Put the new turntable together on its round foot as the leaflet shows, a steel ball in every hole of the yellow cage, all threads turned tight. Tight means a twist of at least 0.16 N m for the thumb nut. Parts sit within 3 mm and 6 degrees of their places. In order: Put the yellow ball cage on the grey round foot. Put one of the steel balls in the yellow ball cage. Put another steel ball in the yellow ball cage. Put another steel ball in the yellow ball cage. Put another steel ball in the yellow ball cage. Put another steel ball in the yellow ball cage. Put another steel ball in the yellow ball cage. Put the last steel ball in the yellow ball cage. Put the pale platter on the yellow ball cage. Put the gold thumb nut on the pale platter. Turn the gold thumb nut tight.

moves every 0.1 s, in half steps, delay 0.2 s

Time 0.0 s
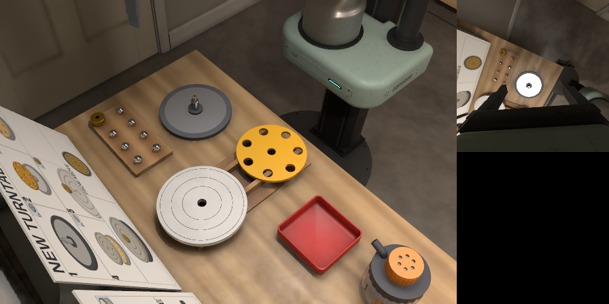C553 R463640443492599506536498593110e541570492

hold
B500502500
B500508500
B500517500
B500526500
B500533500
B500540500
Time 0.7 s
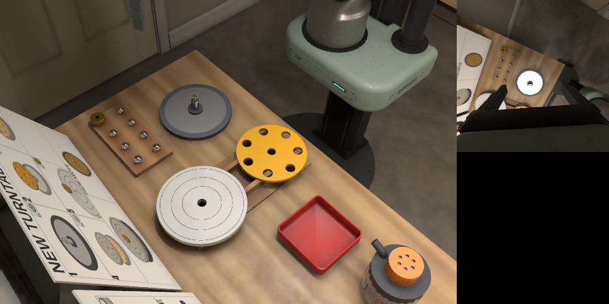C553 R466640439492599506536498593110e543570489

B500547500
B500553500
B500558500
B500562500
B500565500
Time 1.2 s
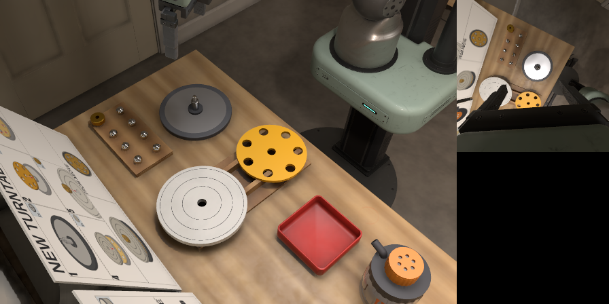C553 R483640420492599506536498593110e559570472

B500568500
B500569500
B500569500
B500569500
B500567499
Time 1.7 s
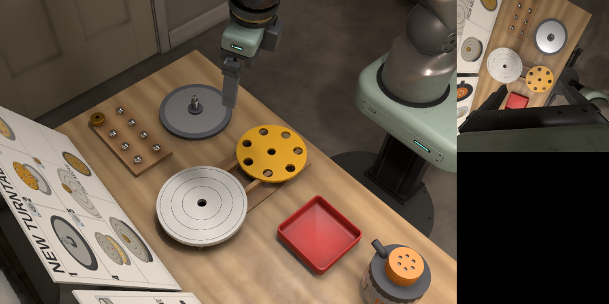C553 R507640392492599506536497593110e582570444

B500564499
B500561500
B500556500
B500550500
B500544500
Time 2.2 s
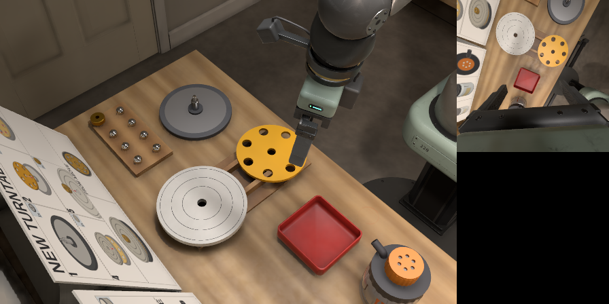C553 R530640365492599506536497593110e606570416

B500538500
B500530500
B500522500
B500514500
B500506500
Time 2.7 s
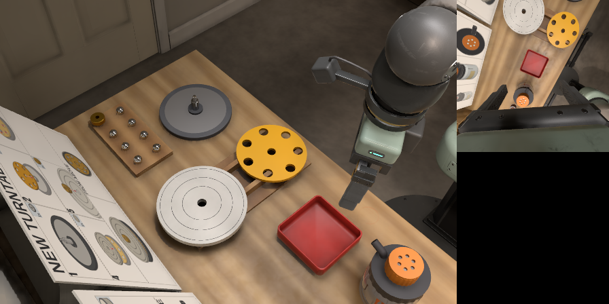C553 R544640349492599506536497593110e621570399

hold
hold
hold
hold
R499500502
R495506509504502502500
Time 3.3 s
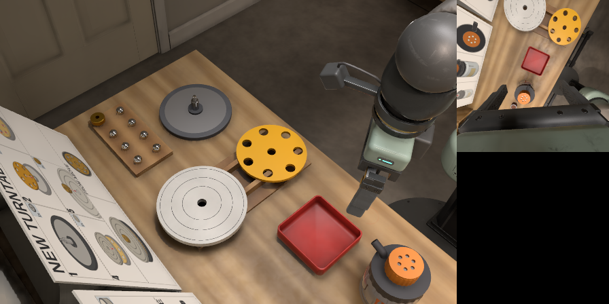C553 R545640347492599506536498593110e623570396

R488516523509506505500
R477528540512510508500
R469536556517514511500e486502511
R464542571523516516500e481504515
R458548582526514520500e483504516
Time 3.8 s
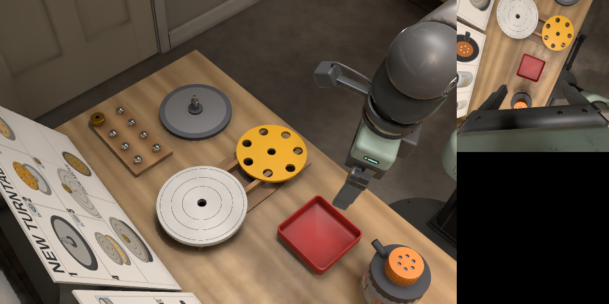C553 R542645354488598514541493591110e623570396

R459550589527512523500e483504516
R457548593525512526500e481504520
R458546591522508527500e481504524
R461544586521502529500e481504529
R465544574517496529500e482504531
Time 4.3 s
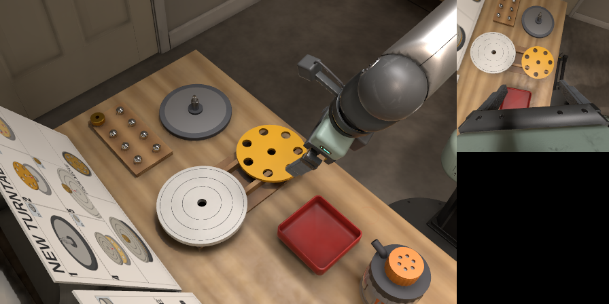C553 R531658377472588538555482581110e617572401

R470542559511492528500e486504533
R477538546505488525500e489504535
R484536532502486523500e491504536
R492534521497484519500e494504533
R497532510495484515500e497504532
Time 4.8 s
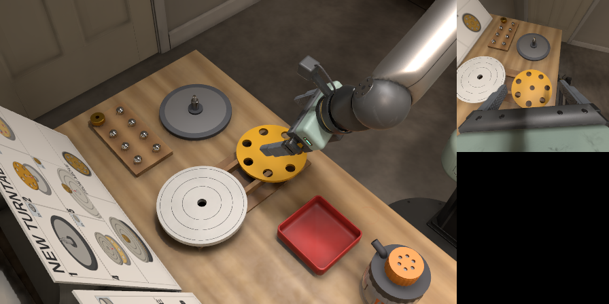C553 R522669395449574545554487583110e613573409

R503528504494484512500e499504529
R504522500494486508500e499502524
R505516498493488505500e502500519
R506514496494492504500e500502513
R504508496497496501500e500502509
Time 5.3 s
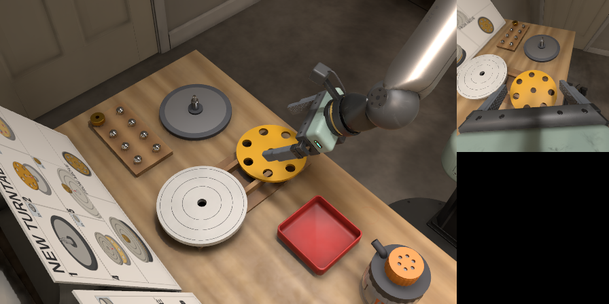C553 R522677396435569533543498590110e612574418

hold
R500500500
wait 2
R496516503500500500481
R494532504
R491542504
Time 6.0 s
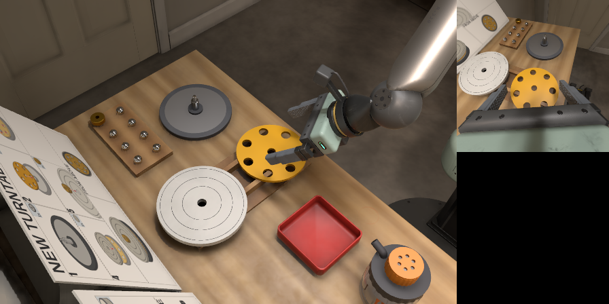C553 R523678396434569529540500591110e612574420

R491542504
R495536502
R497526501
R501520498
R500516500
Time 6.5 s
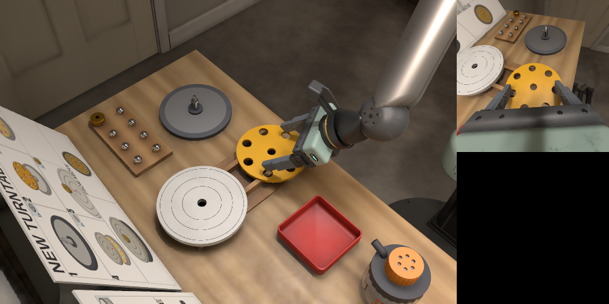C553 R521688397434569530540500591091e601580423

R502510501
hold
R500500500
hold
hold
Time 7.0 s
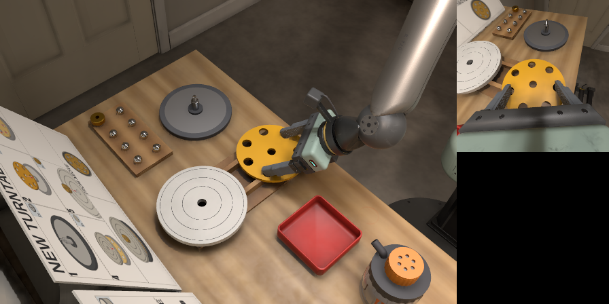C553 R521692397433569529540500591091e598582424

hold
R500500500500500500497
hold
R500500500500500500497
R500500500500500500497
R500500500500500500497
R500500500500500500497
R500500500500500500497
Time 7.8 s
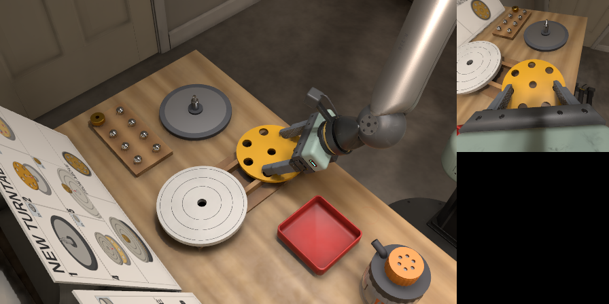C553 R521692397433569529540500591085e598582424

hold
R500492500500500500497
R500474500500500500497e523486498
R492454507500500500497e537478498
R474444520500502500497
R454454537500504500497
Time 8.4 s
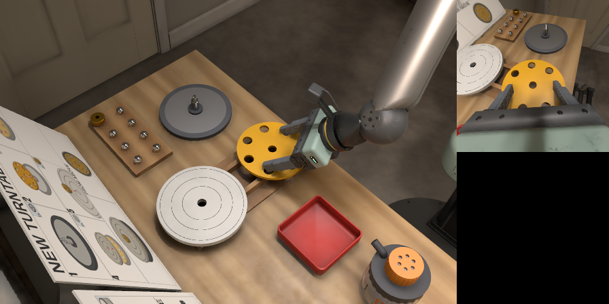C553 R521688397433569529540500591083e600580424

R438478552500504500497
R427494560500504500497
R425500560500506500497e464528536
R426500561499506502497e463532537
R425500563501504503497e465532534
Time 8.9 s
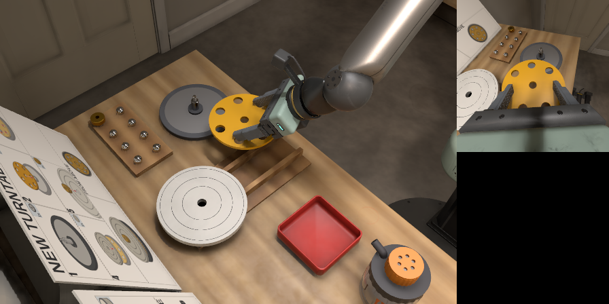C553 R506680410435569532544500590083e603579427

R427498560502504501497e465532529
R430500559500506500497e467534526
R443506547500504500497e469530520
R466516528499502502497e475524514
R483516512501500503497
